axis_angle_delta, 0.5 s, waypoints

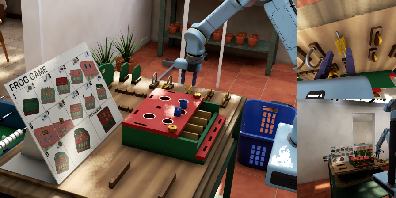R 541 -164 59, 0 0 -100, -100 0 0, 34. Camera 147 1438 730, 31 -85 -42, -93 -36 5

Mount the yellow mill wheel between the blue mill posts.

position: 0.3 0.2 -3.2; rotation: -0.43 -0.08 -0.90 0.1
